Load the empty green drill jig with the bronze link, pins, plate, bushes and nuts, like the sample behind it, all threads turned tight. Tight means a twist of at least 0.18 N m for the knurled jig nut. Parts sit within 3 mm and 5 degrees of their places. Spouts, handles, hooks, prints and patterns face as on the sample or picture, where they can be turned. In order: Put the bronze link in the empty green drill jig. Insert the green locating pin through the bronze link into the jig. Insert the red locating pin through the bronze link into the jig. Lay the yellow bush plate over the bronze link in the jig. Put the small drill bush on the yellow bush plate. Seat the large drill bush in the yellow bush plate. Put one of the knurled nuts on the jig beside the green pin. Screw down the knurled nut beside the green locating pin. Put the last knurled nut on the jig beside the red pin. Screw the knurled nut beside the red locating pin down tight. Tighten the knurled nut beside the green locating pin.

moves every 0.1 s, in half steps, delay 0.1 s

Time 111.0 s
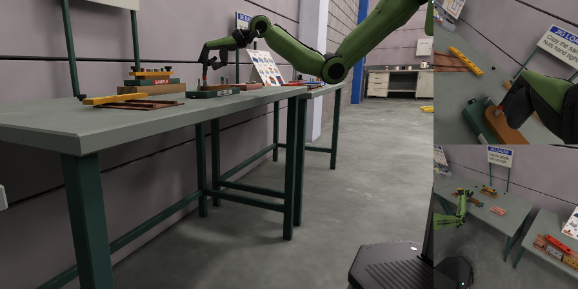C514 R491501503461592503408461509000t521544581i517550625m506544575r490540566e595501510

R502550506
R504550505
R504550507
Ri502490496
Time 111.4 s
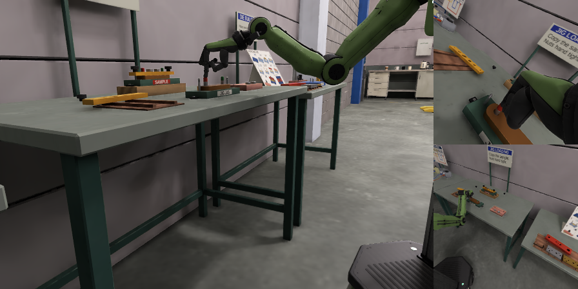C514 R491503503462592503408462509000t521544581i517548625m506544575r490540566e596501510

hold
Ri502489496
Ri502487495
hold
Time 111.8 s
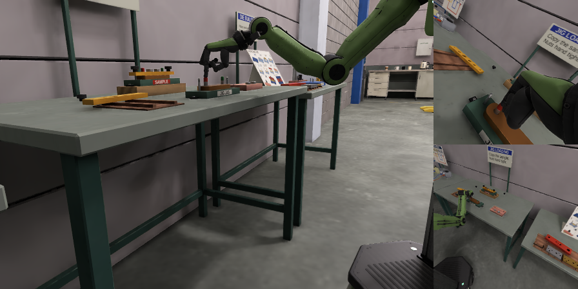C514 R491503503462592503408462509000t521544581i517550625m506544575r490540566e596502510

hold
R502550506i502488495
hold
R502552506i502489496
